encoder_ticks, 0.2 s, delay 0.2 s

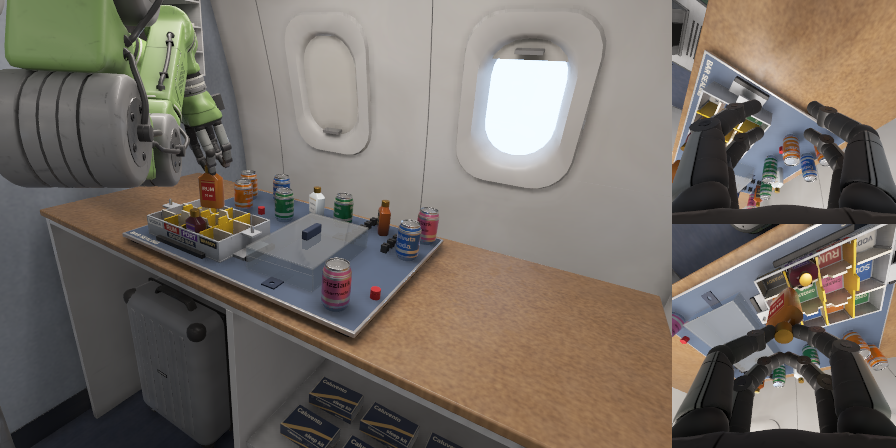R joints -42 -28 89 66 89 165 68, 406 15 224, 25 -10 -96, 33 94 -1, 14, tips 18 -15 146, 18 16 146, -18 5 146, -18 -5 146. L joints 23 -17 87 48 127 152 -47, 483 324 187, 10 -14 -98, 82 58 0, 51, tips 18 33 147, 18 -33 147, -18 -32 147, -18 33 147. Torso joints 749. Base. Camera -151 -629 435, 79 48 -38, 54 -84 5
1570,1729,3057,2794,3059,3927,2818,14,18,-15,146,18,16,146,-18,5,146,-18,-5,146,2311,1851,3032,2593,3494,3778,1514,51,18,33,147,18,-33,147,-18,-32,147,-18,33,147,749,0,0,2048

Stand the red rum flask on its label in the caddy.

1449,1935,3031,2532,3040,3929,3166,0,18,1,139,18,-6,136,-18,-18,133,-18,18,133,2311,1851,3032,2593,3495,3778,1514,51,18,33,147,18,-33,147,-18,-33,147,-18,33,147,749,0,0,2048
